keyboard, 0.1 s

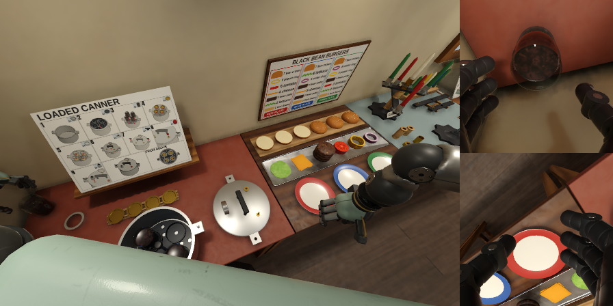R 341 584 176, 0 100 1, -98 0 22, 45, tips 0 -30 145, 23 32 147, 0 32 147, -23 33 147. L -802 635 270, -7 100 -1, 2 0 -100, 81, tips 0 50 145, 23 -49 147, 0 -48 147, -23 -48 147. Base. Camera 1594, 0 80 60, 100 0 0

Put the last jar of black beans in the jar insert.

L> d1 f11 w1
